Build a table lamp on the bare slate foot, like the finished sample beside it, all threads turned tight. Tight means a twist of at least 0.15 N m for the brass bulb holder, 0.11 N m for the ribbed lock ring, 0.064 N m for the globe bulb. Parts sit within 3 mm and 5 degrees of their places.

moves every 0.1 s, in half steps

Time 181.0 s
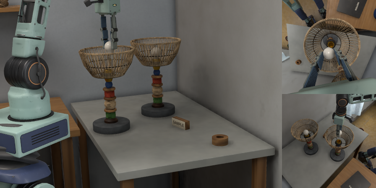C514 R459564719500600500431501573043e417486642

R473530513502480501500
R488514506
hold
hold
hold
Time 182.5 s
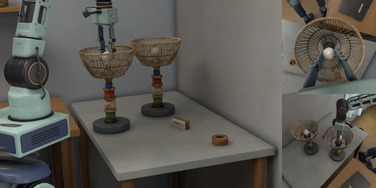C514 R457574720500600500428500569043e417486643

R500514500e495502506
R500508500
R500502500
hold
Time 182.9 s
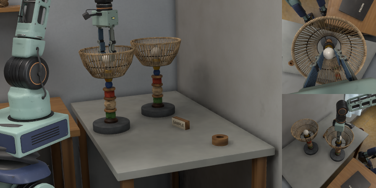C514 R457575720500600500428500569043e416486644

hold
R500506500
R500512500
R500512500
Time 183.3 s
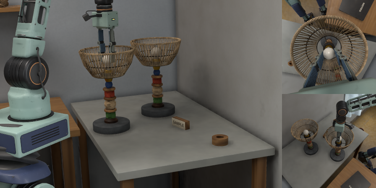C514 R457577720500600501428500569043e416486644

R500510500
hold
hold
R502504501498546499500
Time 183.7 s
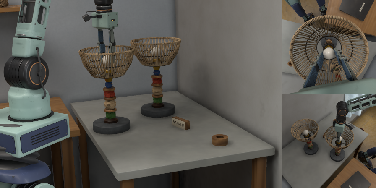C514 R457577719500600500431500572043e416486645

R502504501500594500500
R500504500500612500500
R500504500500614500500
R500502500500614500500
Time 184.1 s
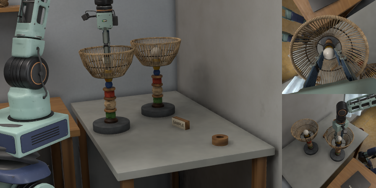C514 R457577719500600500507500600043e415486645

R502502501500614500500
R502502501500612500500
R500502500501612498500
R500502500500612497500
